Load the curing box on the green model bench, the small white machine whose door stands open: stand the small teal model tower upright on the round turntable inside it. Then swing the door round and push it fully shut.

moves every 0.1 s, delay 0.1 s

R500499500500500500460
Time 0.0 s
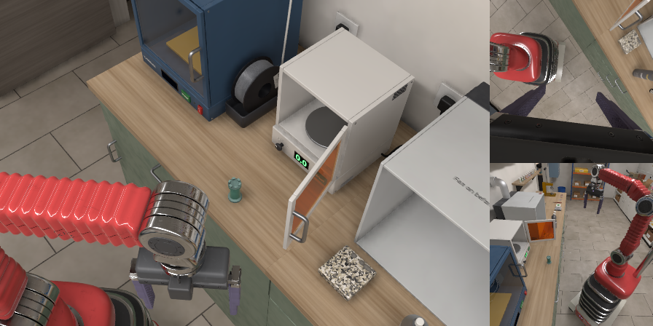C554 R476720337500600500600500491128

R502499507500500499460
R506500519500499497460
R510501534500499494500
R513502546500499491500
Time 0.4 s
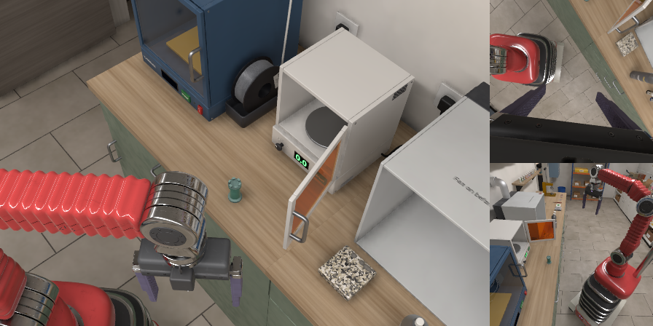C554 R477721342503600499600497492123

R515503553501499489460
R516505556503500489460
R516507557505501489464
R515508557506502488500
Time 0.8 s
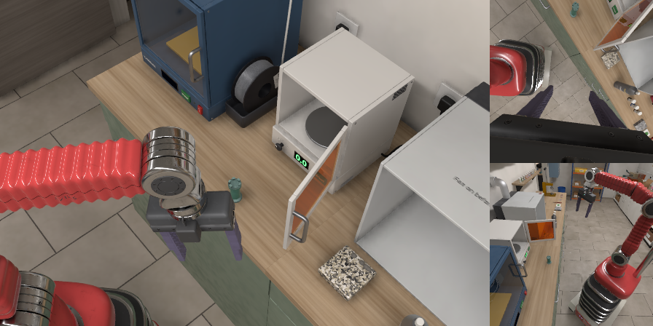C554 R484723364517599501598483492087

R514510557508503488500
R513513557509504489500
R512516557511505489500
R511518556513506489500
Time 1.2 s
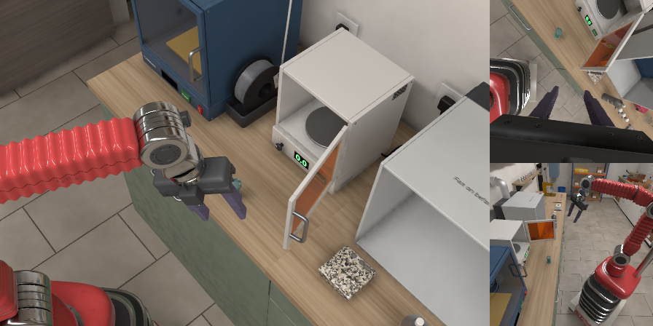C554 R489728388533594509594469485064

R510521554515507490500
R509524553516508491500
R507527550517509492500
R505528546518509492500
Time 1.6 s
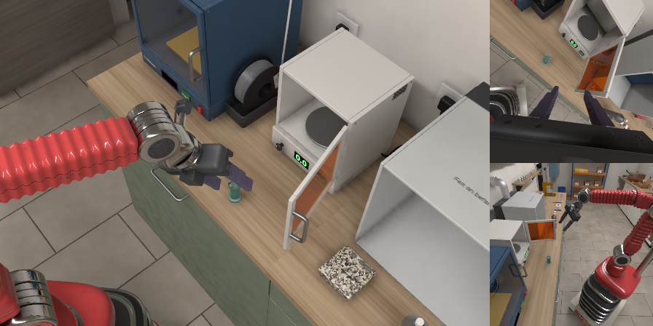C554 R494739413548584524585461465064

R503530541518508493500
R502531537518508495500
R500533534519508496500
R499534531519507496500
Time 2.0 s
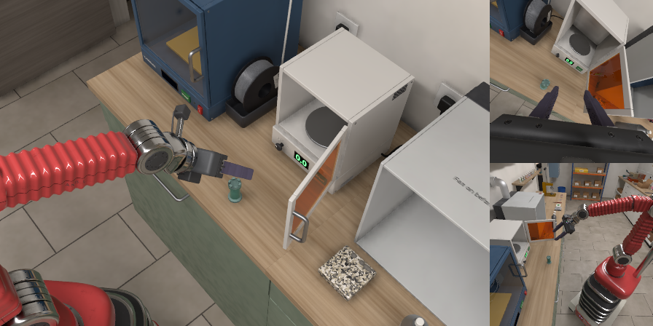C554 R495751427557574535578465448064

R497536528519507497500
R496537525519507498500
R495539523520507499500
R493539521520507499500
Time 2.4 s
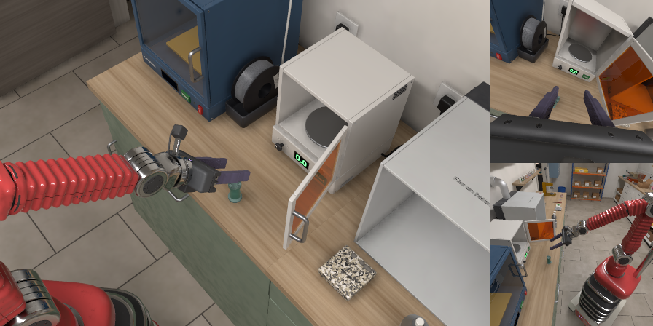C554 R494766439564561547571478433064

R492538518518506500500
R492534513516504500500
R494526509513502500500
R496516505508501500500
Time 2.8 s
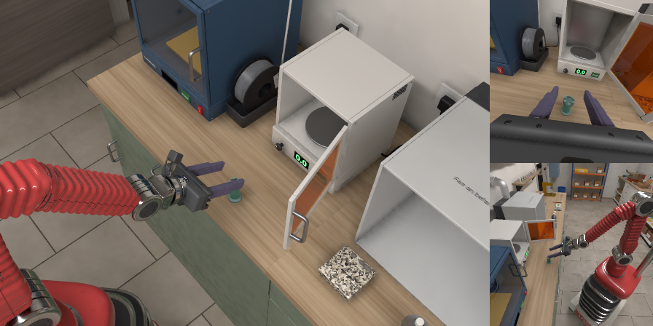C554 R490782446568547556565497424064

R498507502
R499501500501500500500
R500499500
hold
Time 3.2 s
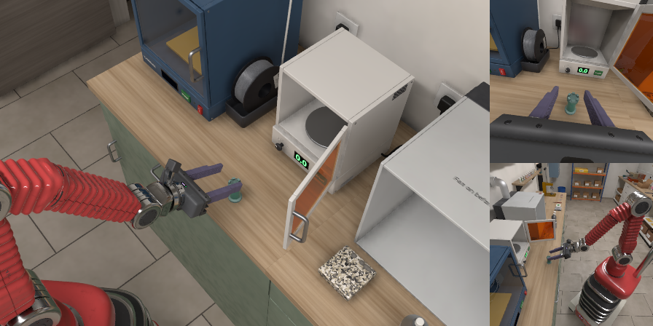C554 R490784446568545557564500423064

hold
hold
hold
R501498500
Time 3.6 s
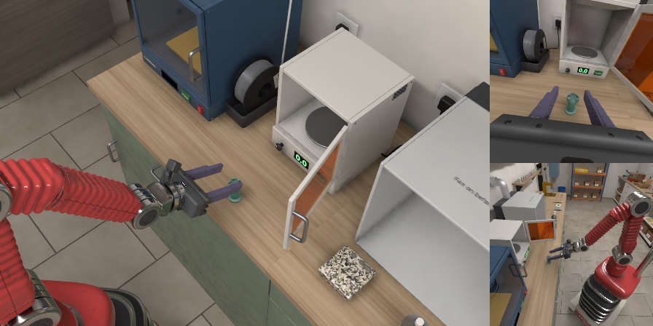C554 R490785446568545557564500423064

hold
R500498500
hold
hold
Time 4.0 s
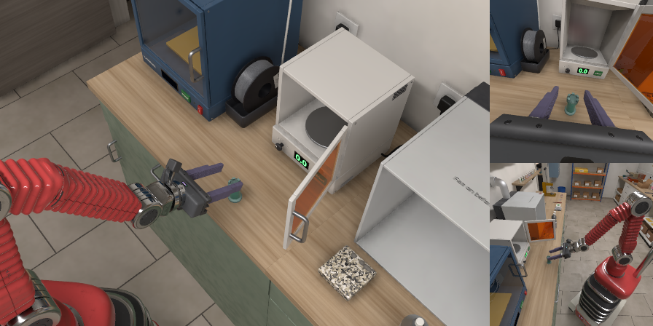C554 R490784446568545557564500423064

R508506502500501500500
R516514505
R515522506500501500500
R510526504
